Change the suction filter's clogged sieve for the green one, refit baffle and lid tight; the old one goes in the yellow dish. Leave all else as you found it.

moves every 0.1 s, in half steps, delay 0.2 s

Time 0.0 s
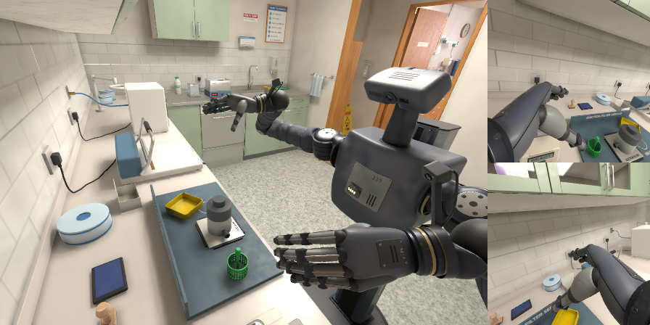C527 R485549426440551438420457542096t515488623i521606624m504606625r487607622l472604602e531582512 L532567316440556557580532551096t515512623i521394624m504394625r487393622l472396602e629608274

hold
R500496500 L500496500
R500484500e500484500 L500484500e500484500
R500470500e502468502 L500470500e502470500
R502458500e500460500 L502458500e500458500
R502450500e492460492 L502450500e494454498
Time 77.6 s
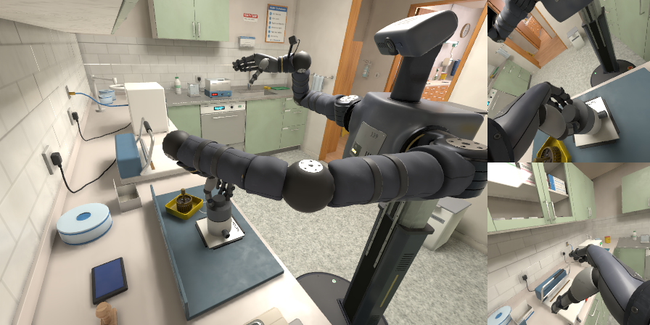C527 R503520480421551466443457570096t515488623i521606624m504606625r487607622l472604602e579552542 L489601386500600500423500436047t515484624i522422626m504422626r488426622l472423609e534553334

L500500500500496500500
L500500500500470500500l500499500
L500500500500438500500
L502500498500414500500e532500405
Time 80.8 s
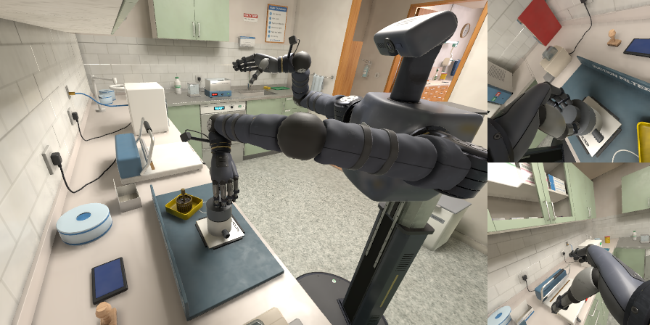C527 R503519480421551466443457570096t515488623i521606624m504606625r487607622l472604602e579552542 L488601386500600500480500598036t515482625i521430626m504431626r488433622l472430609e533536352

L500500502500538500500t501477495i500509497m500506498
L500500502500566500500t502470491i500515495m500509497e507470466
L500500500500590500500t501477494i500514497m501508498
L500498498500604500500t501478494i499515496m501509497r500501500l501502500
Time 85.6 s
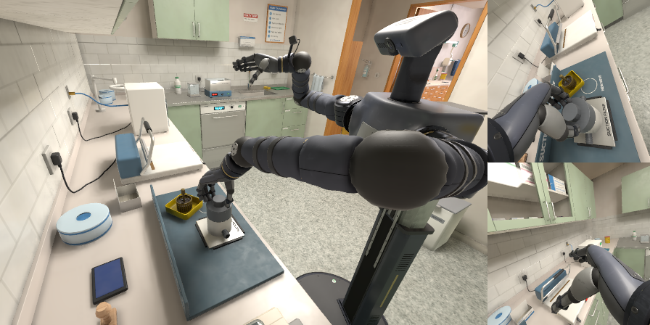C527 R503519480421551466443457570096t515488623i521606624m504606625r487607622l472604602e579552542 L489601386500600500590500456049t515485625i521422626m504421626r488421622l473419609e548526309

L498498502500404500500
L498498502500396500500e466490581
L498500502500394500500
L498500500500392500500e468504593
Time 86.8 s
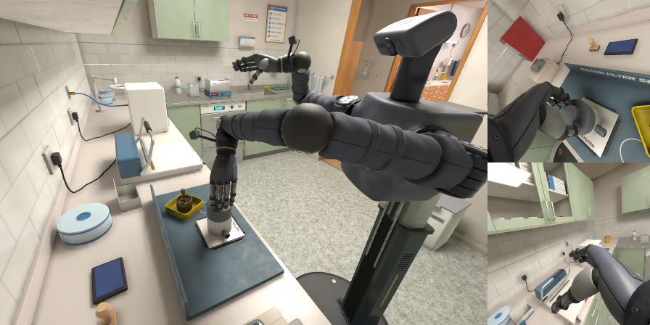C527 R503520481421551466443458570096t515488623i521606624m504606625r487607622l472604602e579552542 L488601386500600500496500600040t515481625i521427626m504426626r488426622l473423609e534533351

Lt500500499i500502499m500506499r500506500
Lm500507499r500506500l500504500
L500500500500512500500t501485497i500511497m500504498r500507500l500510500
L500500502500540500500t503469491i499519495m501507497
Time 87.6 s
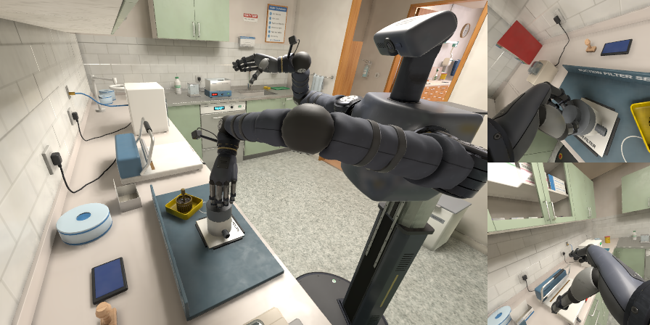C527 R503520480421551466443457570096t515488623i521606624m504606625r487607622l472604602e579552542 L488601387500600500527500596031t515478624i521431626m504432625r488438622l472436610e536528344

L502500498500604498500t503464486i499525491m501512495
L502500500500604498500t504460484i498527491m500513495e530486413
L502500500500604500500
L502500498502604500500e536506413
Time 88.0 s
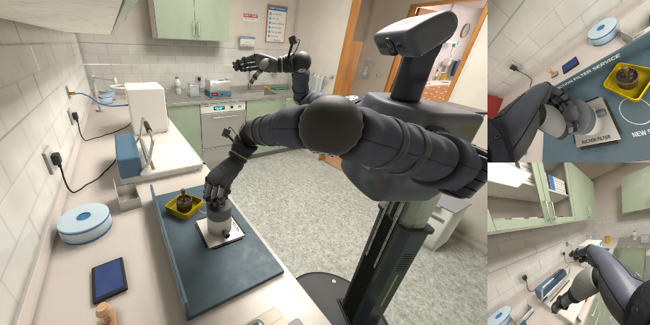C527 R503520480421551466443457570096t515488623i521606624m504606625r487607622l472604602e579552542 L488601387500600500588500547031t516477624i521431626m504432625r488438622l472436610e541523326

L502502496502598498500t503461484i500528490
L502502496500586500500e527504449
L502502498500574500500
L502502498500568498500
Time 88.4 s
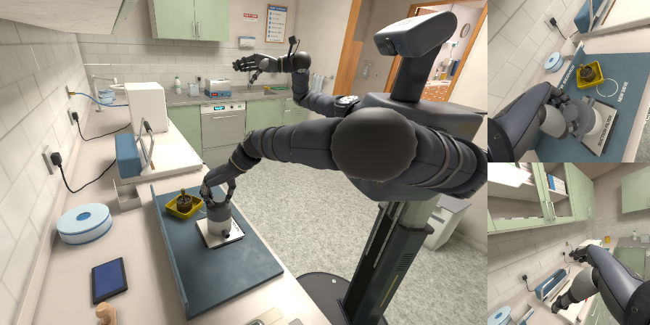C527 R503519480421551466443457570096t515488623i521606624m504606625r487607622l472604602e579552542 L489601387500600500594500466031t516476624i522430626m503431626r488438622l472436610e548525311

L500500496500562498500
L500500498502560498500
L500500498502560498500e496574478
L500500498500564498500e492596484
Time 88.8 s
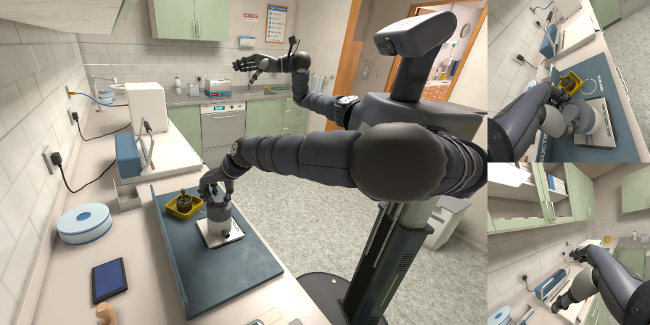C527 R503520480421551466443457570096t515488623i521606624m504606625r487607622l472604602e579552542 L489601387499600500571500429030t516476624i523430626m503431626r488438622l472436610e549530306

Re500498500 L500500498498572500500e484604502
L500500496500578500500e478594524
L500500496500576498500
L502500498500572500500
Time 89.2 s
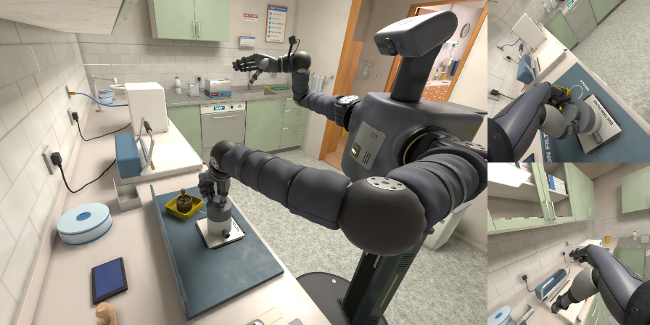C527 R503520480421551466443457570096t515488623i521606624m504606625r487607622l472604602e579552542 L489601386500600500526500404030t516476624i523431626m503431626r488438622l472436610e546551306

L502500498498564500500t500463485m502514495
L502500498498554500500
L504500498498544500500
L504500498500534500500t496463485
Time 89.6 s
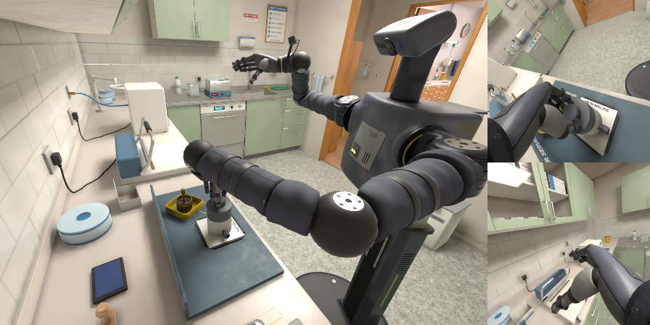C527 R503520481421551466443458570096t515488623i521606624m504606625r487607622l472604602e579552542 L488601386500600500476500403029t520476624i523430626m502432625r488438622l472436610e541555316

L504500496498520500500
Lt491463484
L506500494498504500500
Lt489464484i498529489m503512495
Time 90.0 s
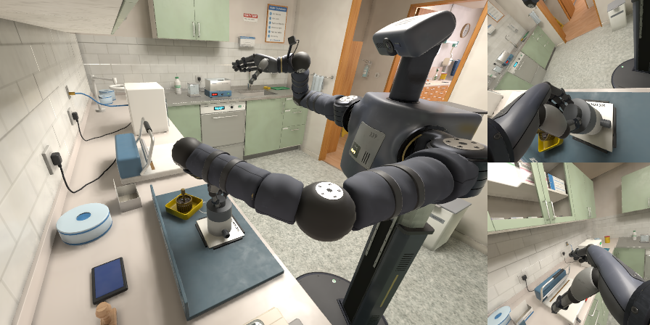C527 R503520481421551466443458570096t515488623i521606624m504606625r487607622l472604602e579552542 L488601387500600501459501409028t524475624i522430626m502433625r488438622l472436610e539556321

L506500494498502500500t492473491i498521494m502509497
L506500494498498500500t497492499i499506499m501503499
L506500494498492500500t500501500i500499500m500499500r500499500l500499500
L504500496498486500500t500502500i501498500m500498500r500497500l500497500
L504500496498484500500t501503500i501497500m500497500r500496500l500496500e506492484
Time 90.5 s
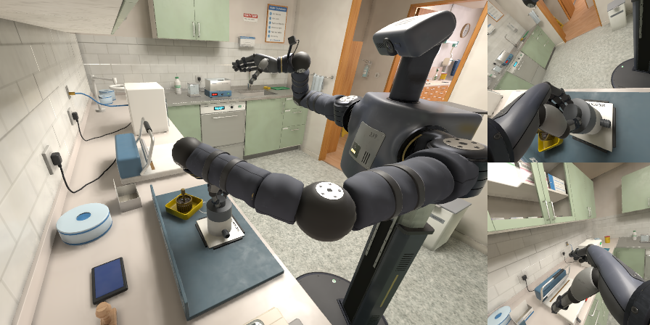C527 R503520481421551466443458570096t515488623i521606624m504606625r487607622l472604602e579552542 L488601387500600501461501408030t523476624i521429626m502432626r488438622l472436610e539556319

L504500496500484500500t500504499i500497499m500497499r500494500l500494500
L502496498500484500500t496511500i499490499m501489499r500483500l500485500
L500480498498488500500t494511500m502486499r500484500l500485500
L502462500500492502500t493504501i499498500m503493500r500491500l500491499
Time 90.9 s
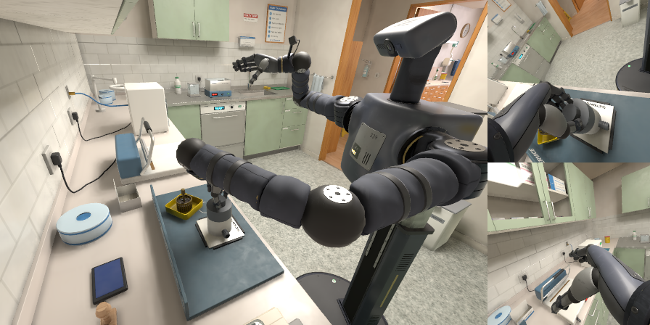C527 R503520480421551466443457570096t515488623i521606624m504606625r487607622l472604602e579552542 L489601386501600501473501404041t523481624i522424626m501426625r488430622l472428610e541555316

L510450498508482506500t495505500i500496500m502495500r500492499l501494499
L522444494514466508500l500495500
L536446485518450512500i500496500l500495500e562480409
L550450481520442518500t499502500e580474398
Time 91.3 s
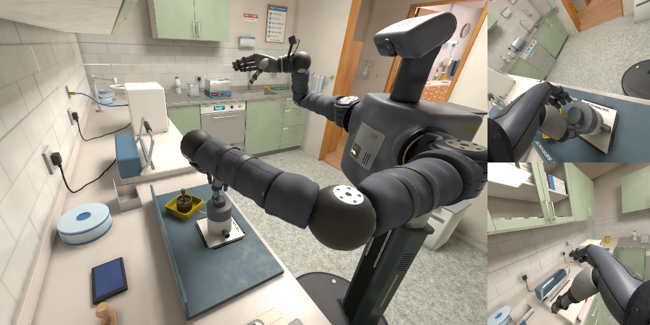C527 R503520481421551466443458570096t515488623i521606624m504606625r487607622l472604602e579552542 L490593386498600504485503401056t516488624i521418626m504417625r488418622l473417609e545552308

L560458483520440520500
L564466487518440520500
L562474489516444520500
L560480491512450518500
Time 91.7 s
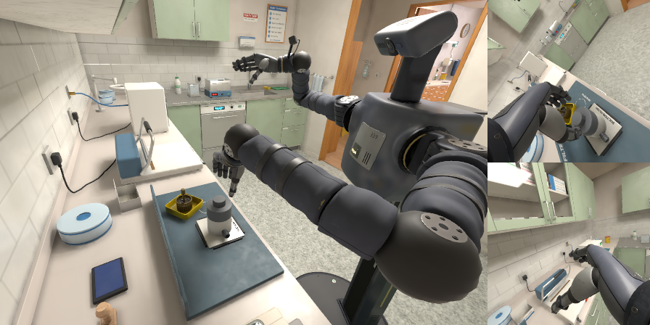C527 R503519480421551466443457570096t515488623i521606624m504606625r487607622l472604602e579552542 L502581382477596513532520407061t515491624i521415626m504415625r488415621l472414609e563546288

L554486493508460514500
L544490493506470512500
L526496495504482508500
hold
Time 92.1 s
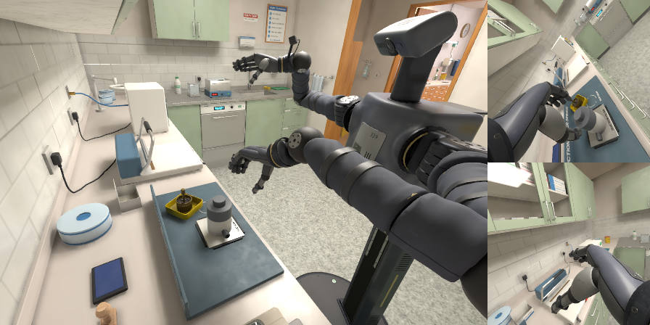C527 R503519480421551466443457570096t515488623i521606624m504606625r487607622l472604602e579552542 L512578380463592512553531421061t515491624i521415626m504415625r488415621l472414609e574545280

hold
L498500500
hold
hold
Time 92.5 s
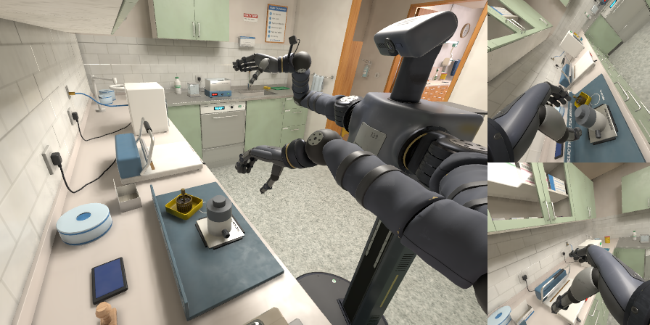C527 R503520480421551466443457570096t515488623i521606624m504606625r487607622l472604602e579552542 L514578379461591511557533425061t515491624i521415626m504415625r488415621l472414609e574546280

hold
hold
hold
hold
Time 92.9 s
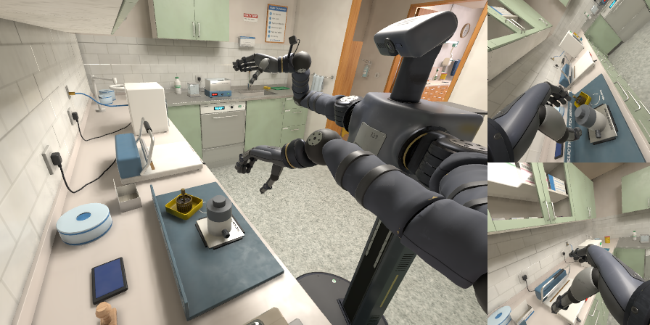C527 R503519480421551466443457570096t515488623i521606624m504606625r487607622l472604602e579552542 L514578379461591511557533425061t515491624i521415626m504415625r488415621l472414609e574546280

hold
hold
hold
hold
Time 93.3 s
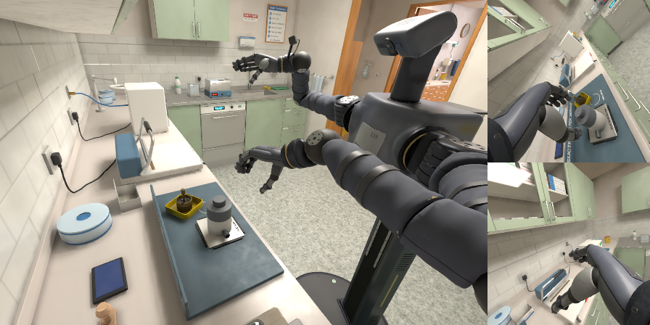C527 R503520480421551466443457570096t515488623i521606624m504606625r487607622l472604602e579552542 L514578379461591511557533425061t515491624i521415626m504415625r488415621l472414609e574546280

done
